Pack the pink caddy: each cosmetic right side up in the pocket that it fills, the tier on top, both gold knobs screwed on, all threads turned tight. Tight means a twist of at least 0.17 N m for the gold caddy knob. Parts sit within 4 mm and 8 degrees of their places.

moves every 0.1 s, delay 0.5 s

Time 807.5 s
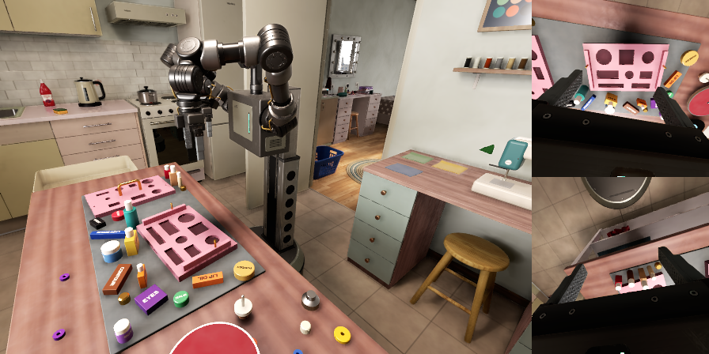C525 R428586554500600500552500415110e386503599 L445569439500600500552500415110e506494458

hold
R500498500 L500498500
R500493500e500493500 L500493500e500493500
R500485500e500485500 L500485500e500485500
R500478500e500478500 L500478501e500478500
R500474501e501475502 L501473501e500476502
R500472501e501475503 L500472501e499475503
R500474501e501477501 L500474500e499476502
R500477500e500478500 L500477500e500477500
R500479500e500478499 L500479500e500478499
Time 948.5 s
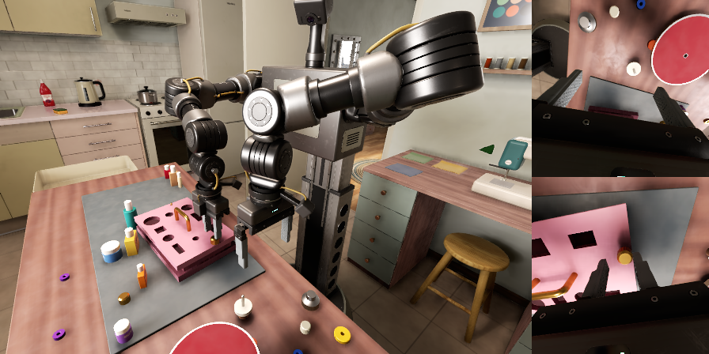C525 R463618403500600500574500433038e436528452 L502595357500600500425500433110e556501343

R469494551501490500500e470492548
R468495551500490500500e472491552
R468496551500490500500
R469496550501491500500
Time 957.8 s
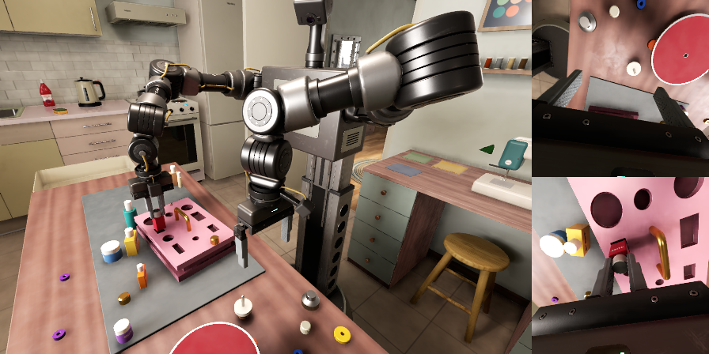C525 R419612414500600500579500561021e419518471 L502595357500600500425500433110e556501343

R500507500
R500505500
R500502500
hold
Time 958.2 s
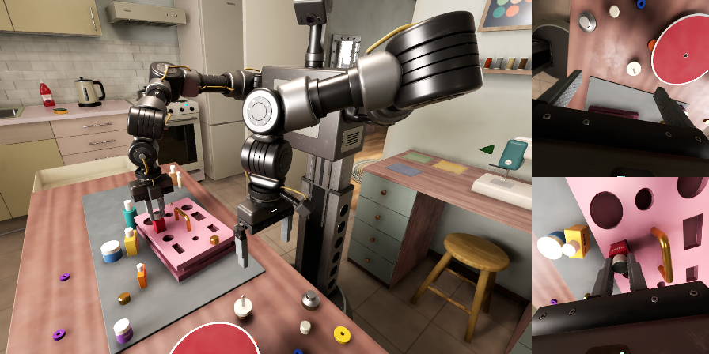C525 R418615414500600500579500561021e419520470 L502595357500600500425500433110e556501343

hold
R500500500500500500510
hold
hold
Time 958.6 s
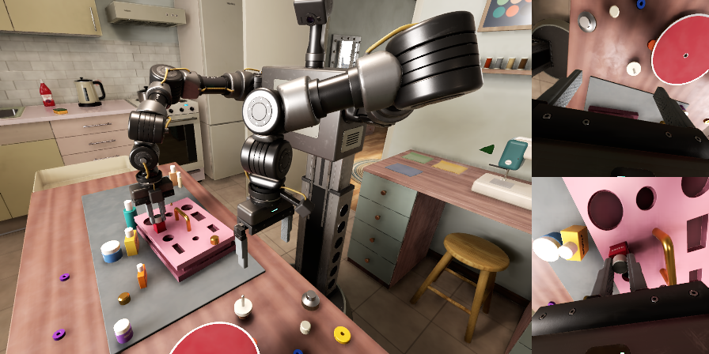C525 R418617414500600500579500561021e419522470 L502595357500600500425500433110e556501343

hold
R500498500
R500493500
R499486500
R496480499
R488481496500500500507
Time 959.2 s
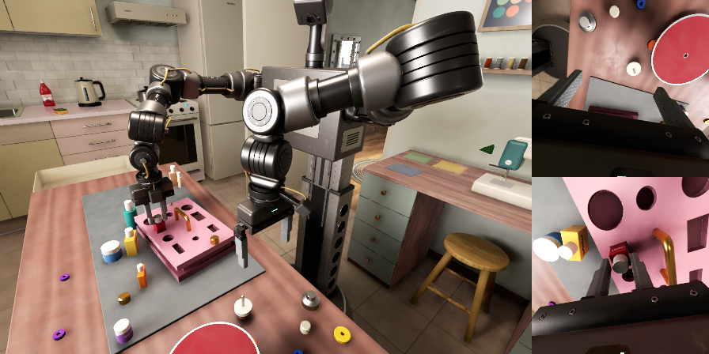C525 R418617414500600500579500561031e419522470 L502595357500600500425500433110e556502343

R475485491
R465493487
R459502485
R463512486
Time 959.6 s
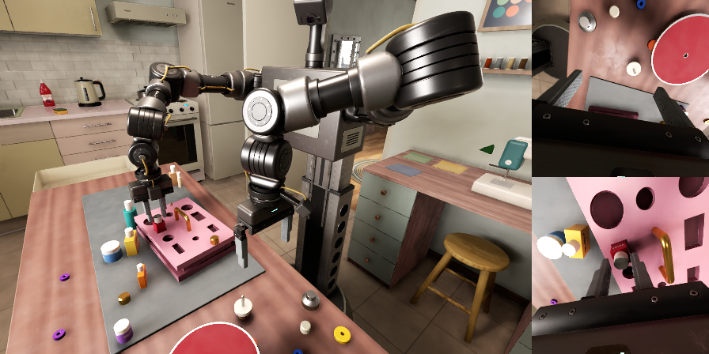C525 R418613414500600500579500561031e419520470 L502595357500600500425500433110e556501343

R473519490
R486520494
R494516498
R499510500
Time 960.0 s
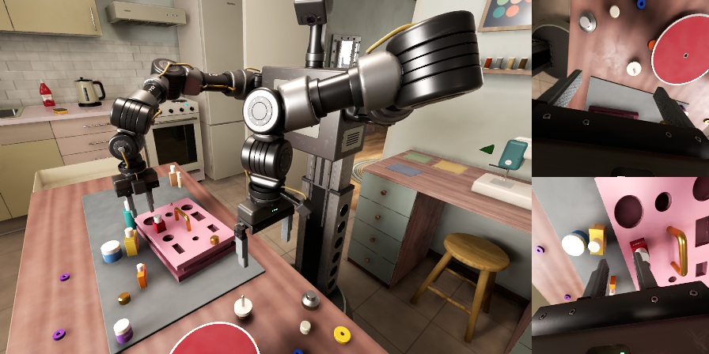C525 R408609411500600500579500561038e421518468 L502595357500600500425500433110e556501343

hold
hold
hold
R500501500
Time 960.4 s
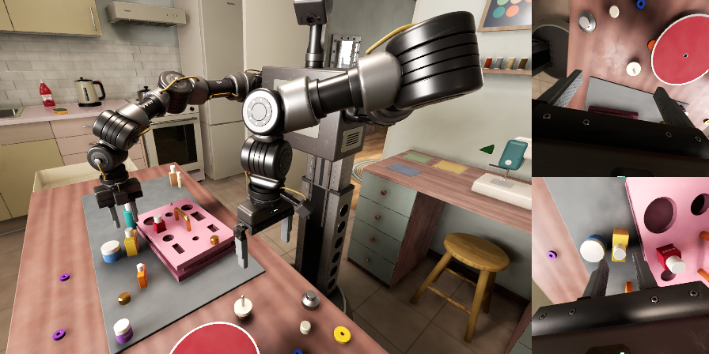C525 R398616407500600500579500561038e429528459 L502595357500600500425500433110e556501343

R500504500500499500500
R500512501
R500518500
R500520500
R500516500
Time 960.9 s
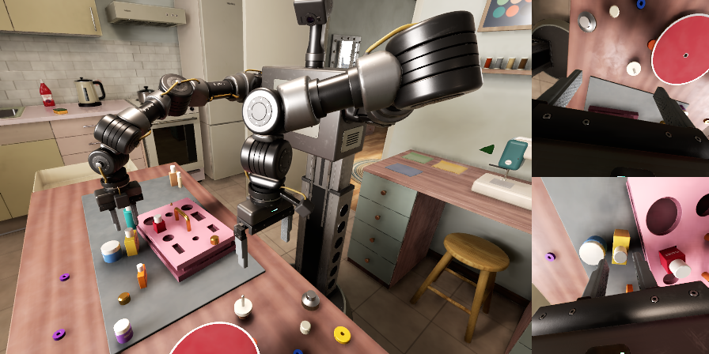C525 R398617407500600500579500561038e429529459 L502595357500600500425500433110e556501343

hold
R500503500
hold
R500500500500500500480
